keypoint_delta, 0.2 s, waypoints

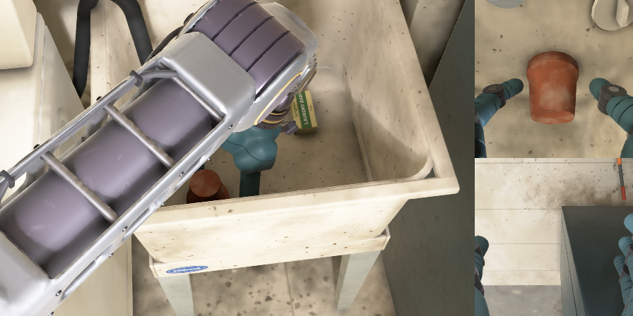R 332 933 -86, 0 100 0, -12 0 99, 202, tips 0 -119 232, 37 116 235, 0 116 235, -37 116 235. L -83 1147 558, -42 88 -22, 45 0 -89, 103, tips 0 71 232, 37 -163 207, 0 -61 235, -37 -163 207. Camera 1198, -3 88 48, 100 3 0

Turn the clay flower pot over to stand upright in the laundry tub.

R500500500500500500500500500 L500501500497499505502499496t500495500i500499499m500502500r500499499
